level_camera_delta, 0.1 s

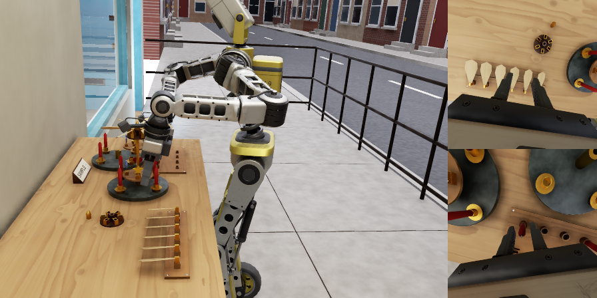R -233 546 1477, -17 98 -12, -56 0 83, 30. L -187 438 1005, -21 98 -2, -6 1 100, 40. Base. Camera 610, 2 33 95, 100 -5 0

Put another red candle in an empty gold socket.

R500504500500500500500 L500500500 B500500500
